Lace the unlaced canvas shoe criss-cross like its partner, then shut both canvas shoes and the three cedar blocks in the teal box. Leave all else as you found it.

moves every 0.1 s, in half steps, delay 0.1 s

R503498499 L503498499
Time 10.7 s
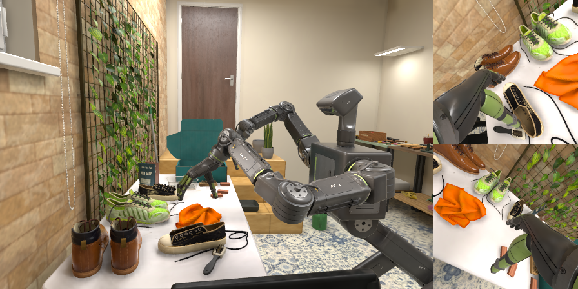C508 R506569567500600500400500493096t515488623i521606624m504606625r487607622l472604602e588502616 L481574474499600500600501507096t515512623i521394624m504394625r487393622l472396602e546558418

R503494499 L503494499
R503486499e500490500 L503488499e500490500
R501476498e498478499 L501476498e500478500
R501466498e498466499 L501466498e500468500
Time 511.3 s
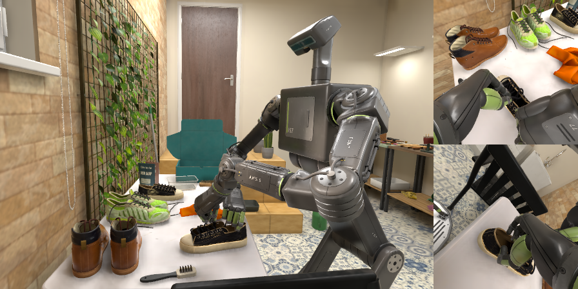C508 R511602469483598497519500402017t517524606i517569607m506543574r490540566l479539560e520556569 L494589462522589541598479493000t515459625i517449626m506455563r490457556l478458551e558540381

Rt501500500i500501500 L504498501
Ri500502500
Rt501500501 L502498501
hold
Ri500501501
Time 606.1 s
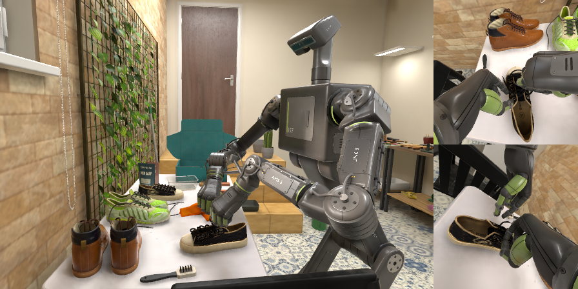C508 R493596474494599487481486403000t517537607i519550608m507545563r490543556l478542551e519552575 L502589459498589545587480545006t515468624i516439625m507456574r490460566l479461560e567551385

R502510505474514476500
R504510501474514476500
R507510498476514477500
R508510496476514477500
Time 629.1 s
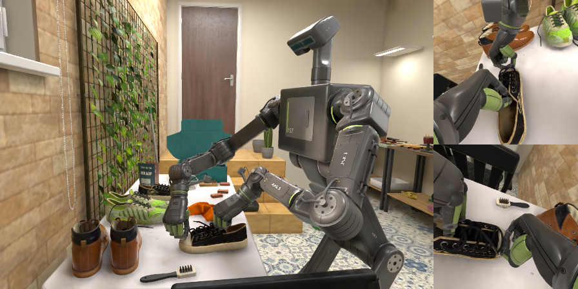C508 R471608462520598509477513404000t517539605i520550606m506544568r490541561l478540555e504547545 L502599466486596524592504538000t514461625i517448626m506456565r490458557l478459552e564556394

Ri500501501 L514498496491498501500l500500499
L514498496491496501500
L516498497492494499500
L516498497492492499500
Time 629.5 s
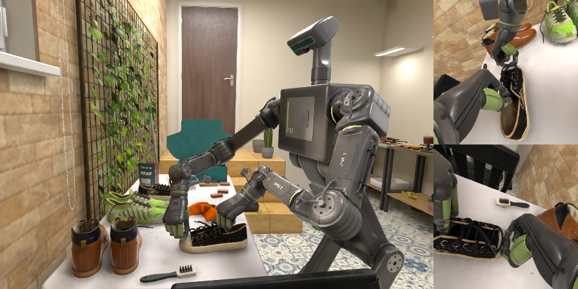C508 R471608462520598509477514404000t517539605i520550606m506544568r490541561l478540555e504547545 L504599465485597517592507540000t514461625i517448626m506455563r490457556l478459551e563557395

L516498497492492499500
L514498496491494501500
L513498498493494502500
L509498499496496501500
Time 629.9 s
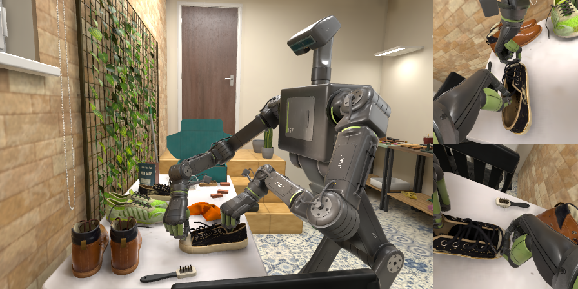C508 R471608462520598509477514404000t517539605i520550606m506544568r490541561l478540555e504547545 L507599464484598511589510544000t514461625i517448626m506455563r490457556l478459551e564559397

hold
hold
hold
L506502502497502497500
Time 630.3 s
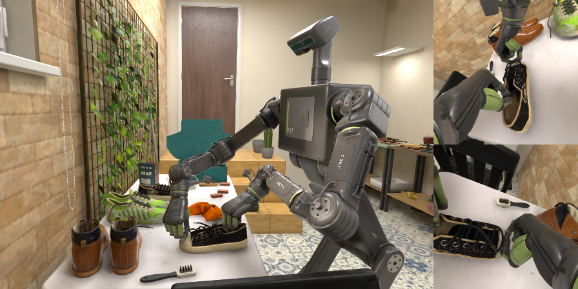C508 R471608462520598509477514404000t517539605i520550606m506544568r490541561l478540555e504547545 L508599464484598509589511545000t514461625i517448626m506455563r490457556l478459551e564559398

L509506505494504494500e488496504
L510508508494504492500
L508508509494504492500
L508510509494504492500
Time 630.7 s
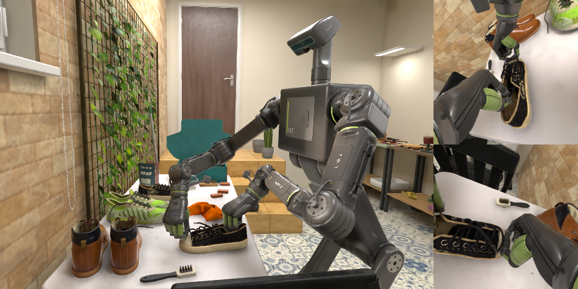C508 R471608462520598509477514404000t517539605i520550606m506544568r490541561l478540555e504547545 L509600465488599506590508542000t514461625i517448626m506455563r490457556l478459551e562559399

L506512508494504492500
hold
L501502503499500497500
Lt501488496i501511496
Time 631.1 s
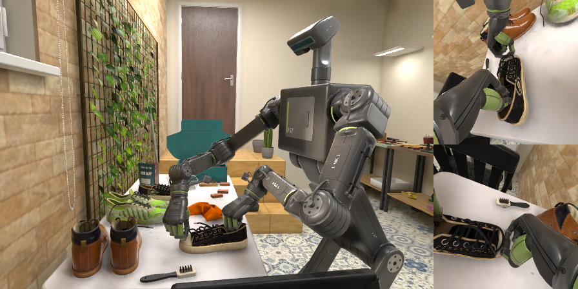C508 R472608462520598509477514404000t517539605i520550606m506544568r490541561l478540555e504547545 L510602466493600503591505540000t514461625i517448626m506455563r490457556l478459551e561559401

Lt502487495i502513495
Lt502485494i502515494
Lt502485495
hold
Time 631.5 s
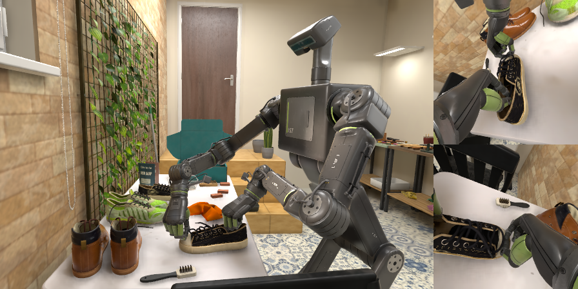C508 R472608462520598509477514404000t517539605i520550606m506544568r490541561l478540555e504547545 L510603466493600503591505541000t514461624i517449626m506455563r490457556l478459551e560559402

hold
Lt502487495i502513495
Lt502494498i501505498m500502503r500502502l501501503
Lt502503499i500495499m500501508r500502506l501502507
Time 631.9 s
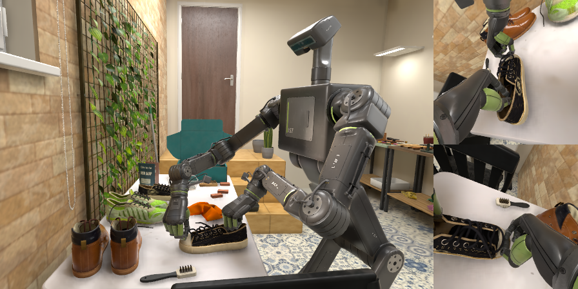C508 R472608462520598509477514404000t517539605i520550606m506544568r490541561l478540555e504547545 L510603466493600503591505541000t513461624i517448626m506455563r490457556l478459551e560559402

Lt501506500i499491500m500501509r500502508l501501505
Lt501507500i499491499m500499509l500501503
Li499493500m500499507r500500504l500500502
Lt500502500i499498500m500499505r500500502
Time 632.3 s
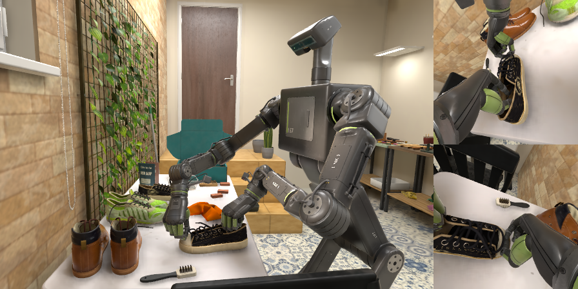C508 R472608462520598509477514404000t517539605i520550606m506544568r490541561l478540555e504547545 L510603466493600502591505541004t515467624i516440625m506457573r490460564l478461557e560559402

hold
L501490498m499499502l501500501
L503474499i500499501
L503460499503502499500m500500499l500500501
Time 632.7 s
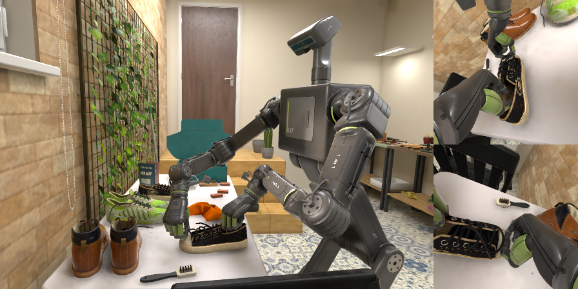C508 R472608462520598509477514404000t517539605i520550606m506544568r490541561l478540555e504547545 L510601466493600502591505541006t515468624i515439625m506456577r490460566l479461559e560559401

L498456495505504498500m500500498
L490454486511506493500t500499500
L482454479518508489500i500501499m500501498e496468456
L476454471523512487500m500501499
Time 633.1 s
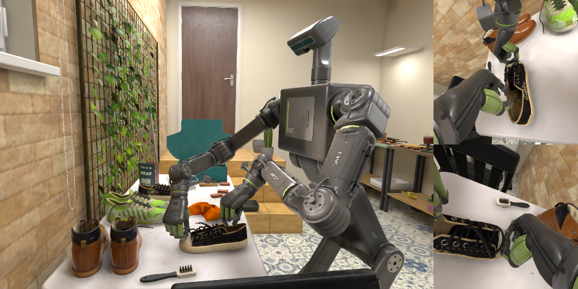C508 R472608462520598509477514404000t517539605i520550606m506544568r490541561l478540555e504547545 L509592464497600509593499538006t515467624i516439626m506456575r490460566l478461559e559557399

L475452468523512487500
L481460476520510490500
L491478489
L499494497503502499500
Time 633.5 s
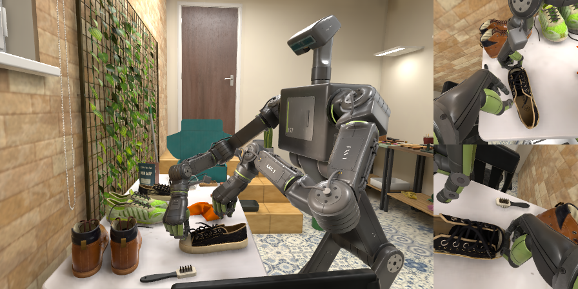C508 R472608462520598509477514404000t517539605i520550606m506544568r490541561l478540555e504547545 L504584459507597523595486529004t515467624i516440625m506456574r490460566l478461559e560549388

hold
hold
R501490504
R497476508
R495464513498504499500
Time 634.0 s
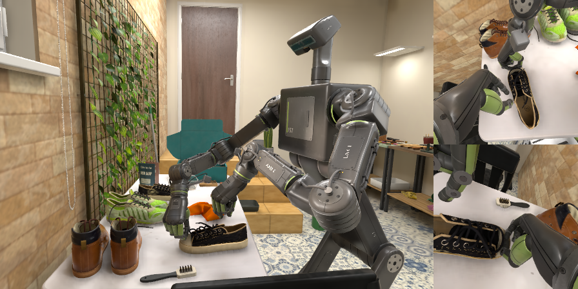C508 R472607462520597509477514404000t517539605i520551607m506544568r490541561l478540555e503547545 L504583459507597524595486529004t515467624i516440625m506456574r490460566l478461559e560549388

R499458521494508498500t500503499i500498499
R503458541489518494500t501506497i501494496m500500499r500500499l501500499
R506462557482528490500t501508496i501492495m500500497r500501498l501500498
R508462564479532488500t501503498i500497498r500501497l501501498e525498593
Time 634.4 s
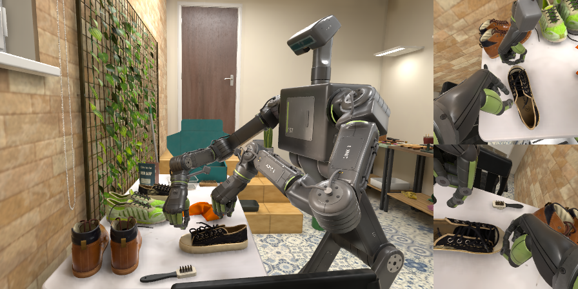C508 R471599467523597504471511405000t517540605i520551607m506544568r490541561l478540555e504546553 L504583459507597524595486529004t515467624i516440625m506456574r490460566l478461559e560549388

R512464565479532488500t501500500i499500500m500500497l500501498
R517468556479536487500t501500500m500501499l500500499
R524476546477538486500m500501501r500500501l500499500
R535484535472546482500m500500502l501499501
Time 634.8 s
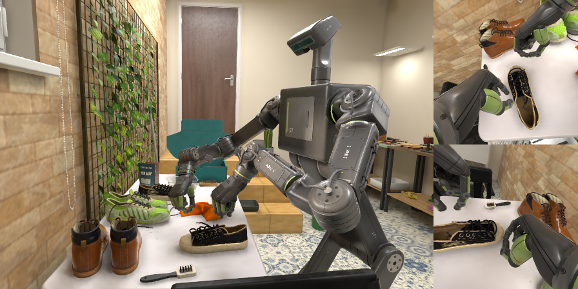C508 R473592479529594482448500415000t517539605i520551607m506544565r490542558l478541553e511545573 L504583459507597524595486529004t515467624i516440625m506456574r490460566l478461559e560549388

R546492526468552481500m500500502r500499502l501499502
R554498521467556480500t500501500
R556500515465556480500m500500501l500500501
R557498511465554480500
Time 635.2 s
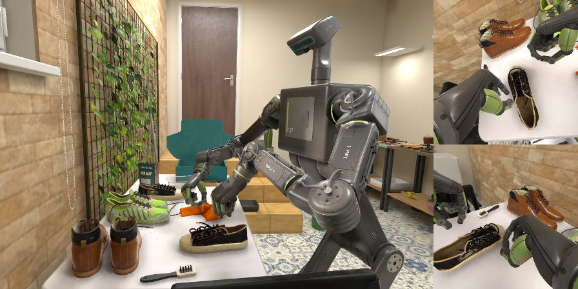C508 R482589485527583451420492441000t517539605i520551607m506544567r490541560l479540554e527548588 L504583459507597524595486529004t515467624i516440625m506456574r490460566l478461559e560549388

R554498510468550483500i500499499
R533500507480534489500t501502499
R511502504i500498499
hold
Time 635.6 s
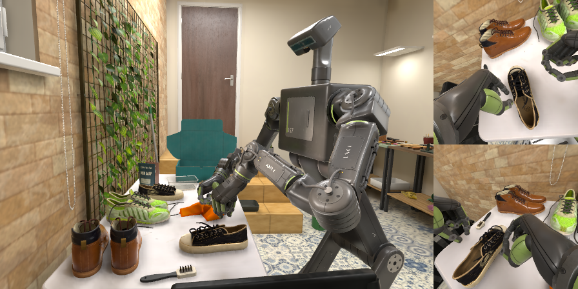C508 R492589486514567427404492474000t517539606i520551607m506544568r490541560l478540555e551557591 L504583459507597523595486529004t515467624i516440625m506456574r490460566l478461559e560549388

Rt500502500
R503500499
hold
Rt501500501i500500502
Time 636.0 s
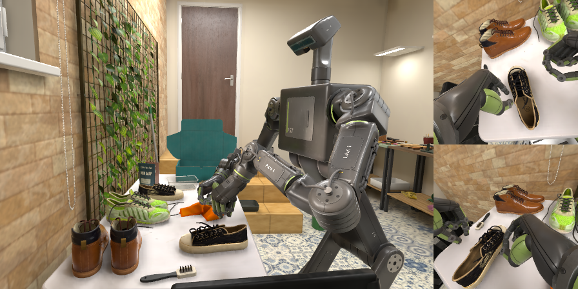C508 R491589486514567427404493475000t517539606i520551607m506544568r490541560l478540555e551557591 L504584459507597523595486529004t515467624i516440625m506456574r490460566l478461559e560549388

Rt501493509i497511512m500500502r500500501
Rt500475518i496532519m500499504r500500502l501500501
Rt497458517i496547514m500499505l500500502
Rt499461509i499541504m500500505r500500502l500500503
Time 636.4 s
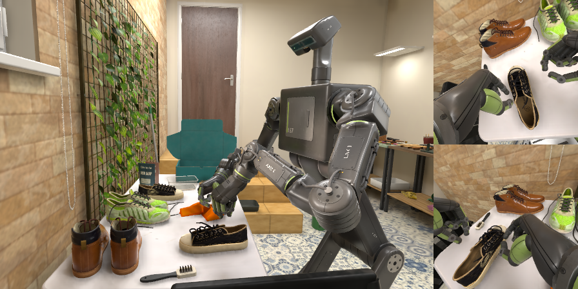C508 R491589486514567427404493474007t518531616i517564621m506544569r490541561l478540555e551557591 L504583459507597523595486529004t515467624i516440625m506456574r490460566l478461559e560549388

Rt499473499i500522497r500500502
Rt499487497i500509498r500500502
Rr500500502l500500501
Rr500500502
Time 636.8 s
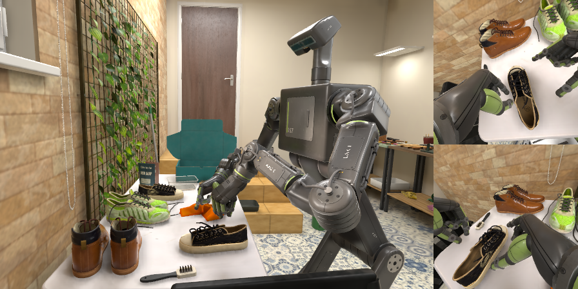C508 R491589486514567427404493474067t516491624i515602625m506544574r490541563l478540558e551557591 L504583459507597523595486529004t515467624i516440625m506456574r490460566l478461559e560549388

hold
Rr500499501l501499501
Rr500499501
Lt500502500i499497501
Lt500511502i499486503
Lt500526502i499470502
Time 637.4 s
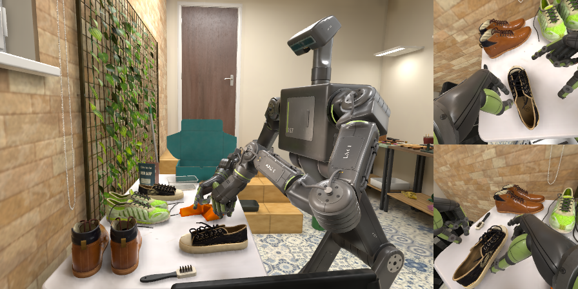C508 R491589486514567427404493474072t515488623i515606623m506544574r490540566l479539559e551557591 L504583459507597523595486529004t515467624i516439625m506456574r490460566l478461559e560549388

Lt500538500i499462498
Lt500535497i500469496
hold
hold
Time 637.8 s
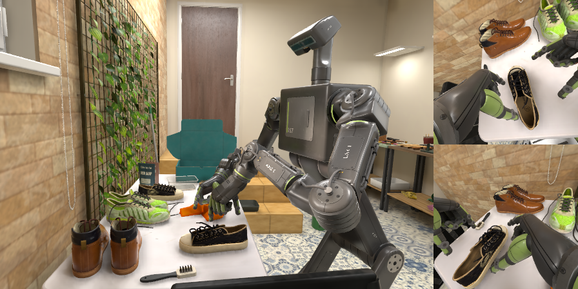C508 R491589486514567427404493474072t515488623i515606623m506544574r490540566l479539559e551557591 L504583459507597523595486529060t515503625i514401625m506457574r490460566l478461559e560549388

hold
hold
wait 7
Rt500509501i500484502 Lt500491502i500509502
Rt500511501i500481502 Lt500488502i500511502
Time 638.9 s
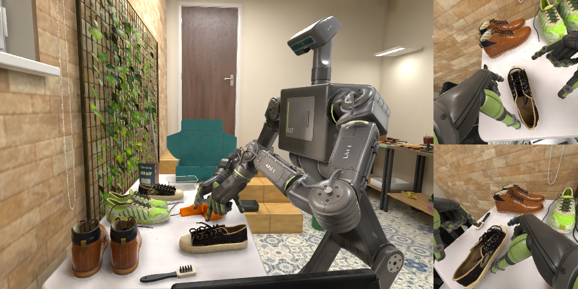C508 R491589486514567427404493474072t515488623i515606623m506544574r490540566l479539559e551557591 L504583459507597523595486529072t515512623i515395624m506457574r490460566l478461559e560549388

Rt500513501i500484501 Lt500486501i500513501
Rt500512500i500487500 Lt500490497i500511494
Rt500512500i500487500 Lt500491492i500510490
Rt500513500i500488500 Lt500489485i501511483
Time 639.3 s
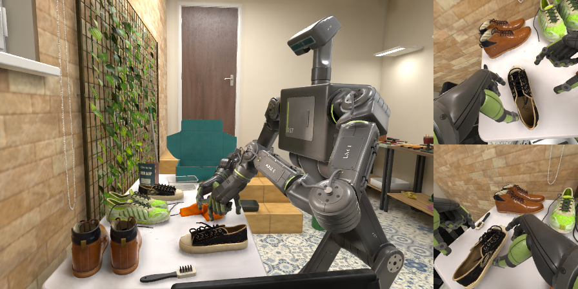C508 R491589486514567427404493474047t515502624i515585625m506544574r490540566l479539559e551557591 L504583459507597523595486529049t515497624i515411625m506457574r490460566l478461559e560549388

Rt500512500i500488500 Lt501490485i502510487
Rt500511500i500488500 Lt501488489i501510492
Rt500509500i500488500 Lt501488495i501510498
Rt500509500i500495500 Lt501490498i501512500
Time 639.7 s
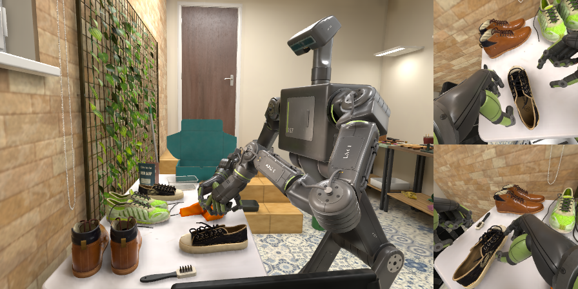C508 R491589486514567427404493474025t515517624i515570625m506544574r490540566l479539559e551557591 L504583459507597523595486529029t516484608i516425608m506457574r490460566l478461559e560549388

Rt500510500i500495500 Lt501491499i500505500
Rt500511500 Lt501494500i501505500
Rt500502499i500494499m500500499 Lt501495500
Rt500501500i500499500m499500500 Lt499504500i500502500
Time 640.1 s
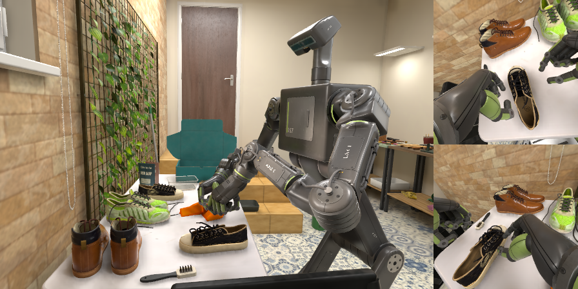C508 R491589486514567427404493474009t515528625i515562626m506544574r490540566l479539559e551557591 L504583459507597523595486529012t517472606i517434608m506457574r490460566l478461559e560549388

Rt500503499i500497499 Lt500502499i501505498m500500499r500500499l501500499
Rt501511498i501492498m500500498r500500498l500500498 Lt500499500i500501500m500499500r500500501l501500500
Rt500501500i500501500m501500500r500501500l500500501 Lt501497499i501503499m500500499r500500499
Rt500504499i500496499m500500499r500500499l500500499 Lt500499500i499499501m500500501r500500501
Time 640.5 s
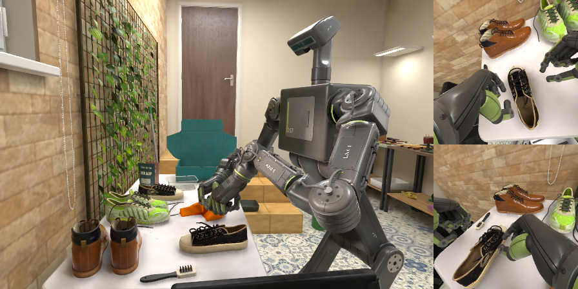C508 R491589486514567427404493474002t515533624i516557625m506544574r490540566l479539559e551557591 L504583459507597523595486529010t517472606i518438607m506457573r490460566l479461559e560549388

Rt499497501i499506501m500500501r500500501l500500501 L496502501504492501500t500499500
L477510505509476503500
Rt500498501i499505501m500500501 L463516511515462505500
L458518513517454506500
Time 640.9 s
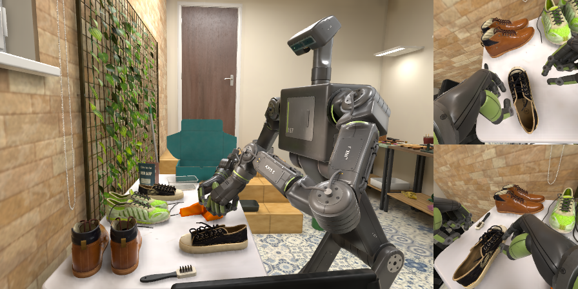C508 R492589486514567427404493474002t515534624i516559625m506544574r490540566l478539559e551557591 L502585460504596527592486536008t517470606i518437608m506457574r490460566l479461559e560551389

L458518511517454506500e493526540
L461520510515456505500e493522540
L465520511513464505500
L472522514508480503500
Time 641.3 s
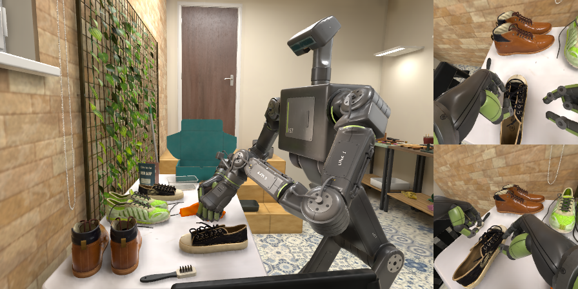C508 R491589486514567427404493474004t515533624i516560625m506544574r490540566l478539559e551558591 L492589463490592538576482562008t517470606i518437608m506457574r490460566l479461559e559556398

L481520513
L492510506
hold
hold
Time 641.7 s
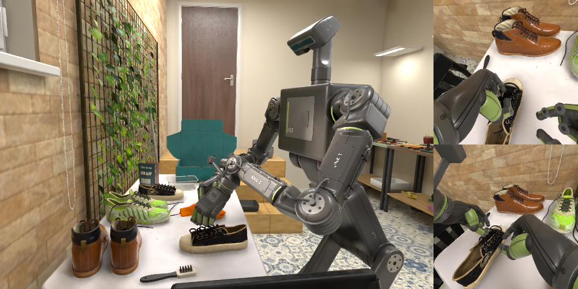C508 R491589486514567427404493474004t515533624i516560625m506544574r490540566l478539559e551557591 L487593466486590540571481568008t517470606i518437608m506457574r490460566l479461559e558559403

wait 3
R503498499
hold
hold
L501506503
L499516508
L500522513
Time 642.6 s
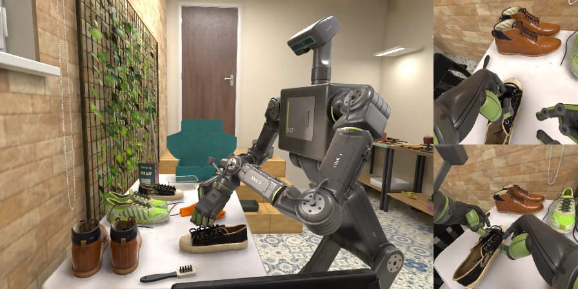C508 R492589486514567427404493474004t515533624i516560625m506544574r490540566l478539559e551557591 L486594466486591540571481568008t517470606i518437608m506457574r490460566l479461559e558559403

L500520513
L500510506
hold
L503498499
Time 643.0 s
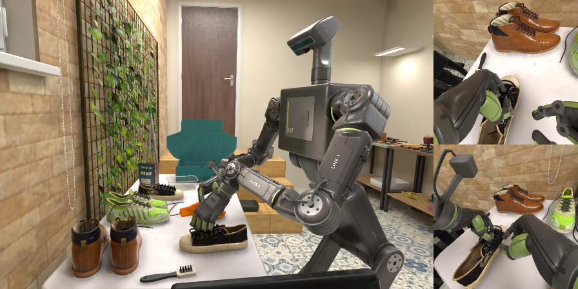C508 R492589486514567427404493474004t515533624i516560625m506544574r490540566l478539559e551558590 L486598468486591540571481568008t517470606i518437608m506457574r490460566l479461559e558560406

L503498499t500495500i501505500
hold
Li501505500
Lt500498500i500505500
Li500505500
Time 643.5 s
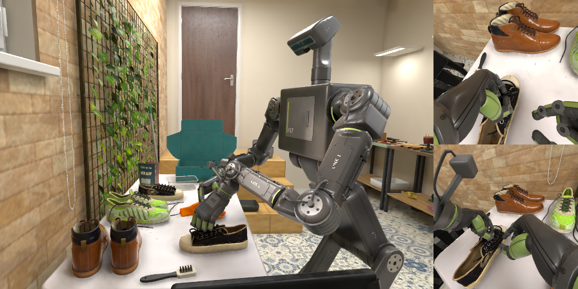C508 R492589486514567427404493474004t515533624i516560625m506544574r490540566l478539559e551558590 L486598468486590540571481568001t517465606i519442608m506457574r490460566l479461559e558560406

Lt500499500i500505500
Lt500498500i501505499
Lt500497500i501505499
Lt500496500i501505498
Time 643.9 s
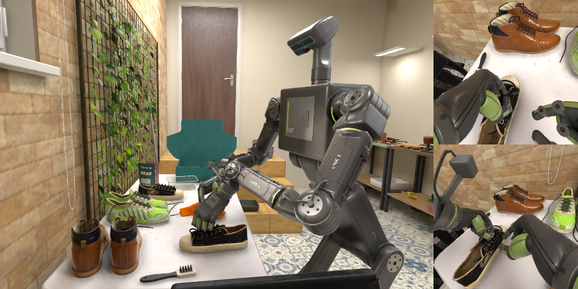C508 R492589486514567427404493474004t515533624i516560625m506544574r490540566l478539559e551558590 L486598468486590540571481568000t517464607i519447609m506457574r490460566l479461559e558560406

Lt500495500i501505498
Lt500499499i500502499
Lt501496497i501506496m500500499r500500499
Lt501492495i502509494m500500497r500500497l500500497
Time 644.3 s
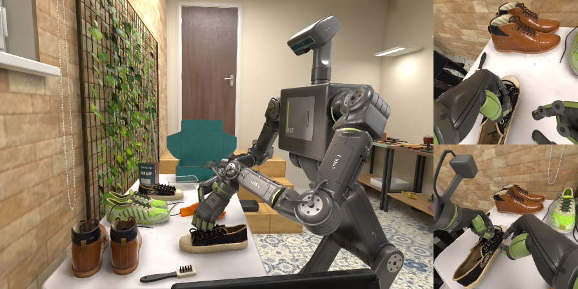C508 R492589486514567427404493474004t515533624i516560625m506544574r490540566l478539559e551557590 L486598468486590540571481568000t518463607i519448609m506457574r490460566l479461559e558560406

Lt501489494i502511493
Lm500500497r500500497
Lm500500497r500500497l501499498
Lm500500497r500500497l501499498
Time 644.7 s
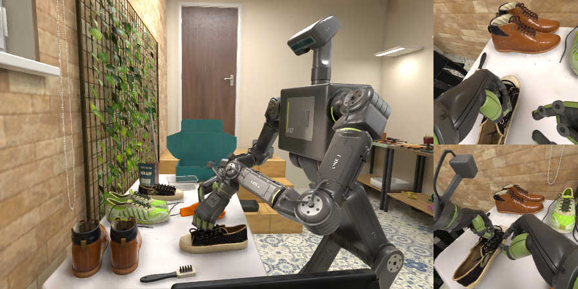C508 R492589486514567427404493474004t515533624i516560625m506544574r490540566l478539559e551557590 L486598468486590540571481568000t518461606i520450608m506457571r490460563l479461556e558560406

Lm500500497r500500497l501499498
Lm500500497r500500497l500500498
Lm500500497l500500498
Lm500500497r500499497l500500498
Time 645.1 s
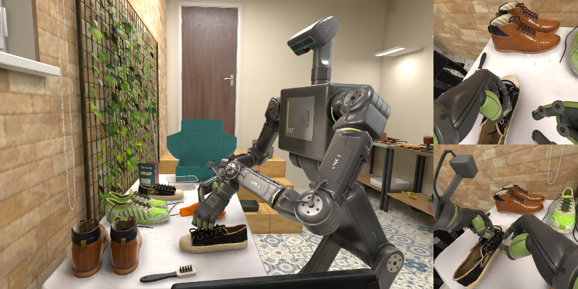C508 R492589486514567427404493474004t515533624i516560625m506544574r490540566l478539559e551557590 L486598468486590540571481568000t518461606i520450608m506457567r490460559l479460554e558560406

Lr500500498
Lt500493496i501505496m500500501r500500501l500500501
Lt500499499i500497499m500500506r500500504
Lt499503500i498492500m500499508r500500508l500501505
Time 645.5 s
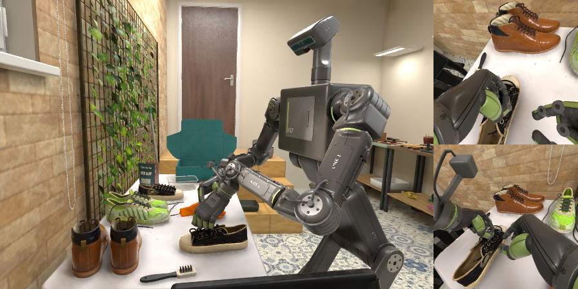C508 R492589486514567427404493474004t515533624i516560625m506544574r490540566l478539559e551557590 L486598468486590540571481568000t518461606i520450608m506457566r490460559l479460553e558560406

Li498492500m500500506
Lt500504501i498494500m500500504l500501502
Lt500502500i499498500m500500502l500500502
L503500499
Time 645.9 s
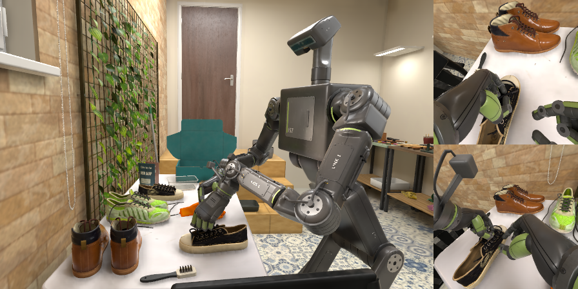C508 R492589486514567427404493474004t515533624i516560625m506544574r490540566l478539559e551558590 L486598468486590540571481568001t517465606i518441608m506457573r490460566l479461557e558560406

L503502499t500495500i500505500l500500503
L503502499
Li500505500
Li501505500
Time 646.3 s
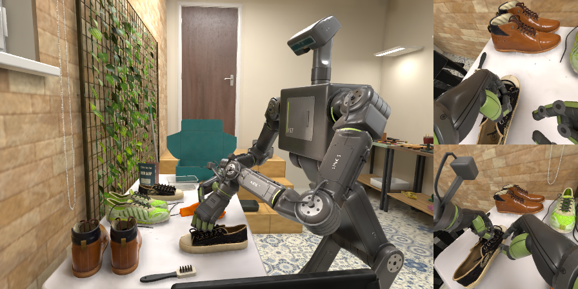C508 R492589486514567427404493474004t515533624i516560625m506544574r490540566l478539559e551558590 L486598468486590540571481568000t517462607i519444608m506456574r490460566l478461560e558560406

hold
Lt500496500i501506499
L503498499t500495499i501506498
Lt500497498i500503498
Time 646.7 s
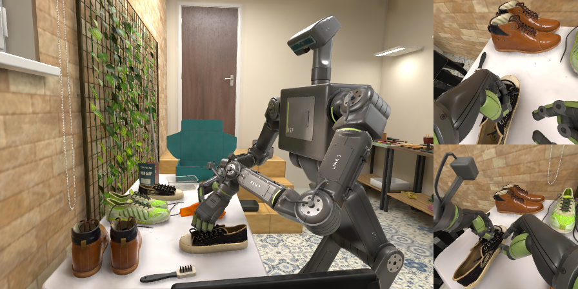C508 R492589486514567427404493474004t515533624i516560625m506544574r490540566l478539559e551558590 L486598468486590540571481568000t517462608i519446610m506456574r490460566l478461560e558560406

Lt501493495i501508495m500500498r500500498l501500498
Lt501489493i502511493m500500497r500500497
Li503511493m500500497l501500497
Lm500500497r500500497l501500497
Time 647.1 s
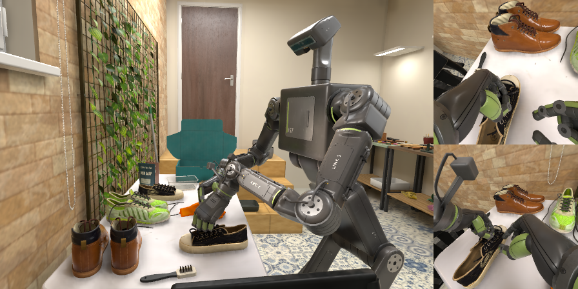C508 R492589486514567427404493474004t515533624i516560625m506544574r490540566l478539559e551558590 L486598468486590540571481568000t517460606i519448608m507456572r491460564l479461558e559560406

Lm500500497r500500497
Lm500500497l500500498
L503498499i502509494m500500497r499500497l500500498
Lm500500497l500500498
